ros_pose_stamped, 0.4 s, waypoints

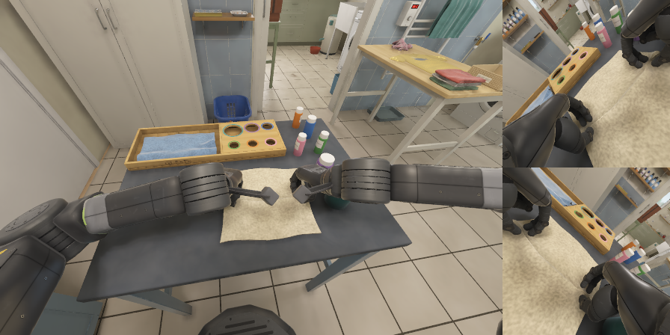R 428 -207 15, 0 0 -100, 99 14 0, 11, tips 16 39 121, 24 67 124, 6 63 123, -10 40 60, -21 40 54. L 442 -20 15, 0 0 -100, -96 28 0, 8, tips 16 -39 121, 23 -63 124, 6 -62 123, -10 -40 60, -21 -40 54. Base. Head -9 37. Camera 171 -15 446, 66 -12 -74, -15 -99 3
right_pose: {position: {x: 0.4284, y: -0.2068, z: 0.0154}, orientation: {x: 0.656, y: 0.755, z: 0.002, w: 0.001}}
right_gripper: {position: 0.0114}
right_thumb: {thumb_x: 0.0160, thumb_y: 0.0385, thumb_z: 0.1208}
right_index: {index_x: 0.0237, index_y: 0.0668, index_z: 0.1244}
right_middle: {middle_x: 0.0063, middle_y: 0.0629, middle_z: 0.1228}
right_ring: {ring_x: -0.0096, ring_y: 0.0398, ring_z: 0.0599}
right_little: {little_x: -0.0211, little_y: 0.0397, little_z: 0.0543}
left_pose: {position: {x: 0.4419, y: -0.0201, z: 0.0154}, orientation: {x: -0.599, y: 0.801, z: 0.000, w: 0.002}}
left_gripper: {position: 0.0084}
left_thumb: {thumb_x: 0.0164, thumb_y: -0.0392, thumb_z: 0.1206}
left_index: {index_x: 0.0235, index_y: -0.0634, index_z: 0.1243}
left_middle: {middle_x: 0.0065, middle_y: -0.0618, middle_z: 0.1226}
left_ring: {ring_x: -0.0097, ring_y: -0.0400, ring_z: 0.0597}
left_little: {little_x: -0.0212, little_y: -0.0400, little_z: 0.0541}
base: {forward: 0.0000, left: 0.0000, turn_left: 0.000}
head: {pan: -0.156, tilt: 0.654}

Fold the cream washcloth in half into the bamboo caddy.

right_pose: {position: {x: 0.4265, y: -0.2061, z: 0.0333}, orientation: {x: 0.656, y: 0.755, z: -0.001, w: -0.002}}
right_gripper: {position: 0.0000}
right_thumb: {thumb_x: 0.0165, thumb_y: 0.0451, thumb_z: 0.1196}
right_index: {index_x: 0.0221, index_y: 0.0566, index_z: 0.1231}
right_middle: {middle_x: 0.0063, middle_y: 0.0562, middle_z: 0.1225}
right_ring: {ring_x: -0.0096, ring_y: 0.0409, ring_z: 0.0571}
right_little: {little_x: -0.0212, little_y: 0.0409, little_z: 0.0516}
left_pose: {position: {x: 0.4405, y: -0.0208, z: 0.0337}, orientation: {x: -0.599, y: 0.801, z: 0.003, w: 0.001}}
left_gripper: {position: 0.0000}
left_thumb: {thumb_x: 0.0163, thumb_y: -0.0455, thumb_z: 0.1194}
left_index: {index_x: 0.0222, index_y: -0.0539, index_z: 0.1231}
left_middle: {middle_x: 0.0060, middle_y: -0.0560, middle_z: 0.1226}
left_ring: {ring_x: -0.0097, ring_y: -0.0410, ring_z: 0.0572}
left_little: {little_x: -0.0213, little_y: -0.0412, little_z: 0.0515}
base: {forward: -0.0001, left: 0.0000, turn_left: 0.000}
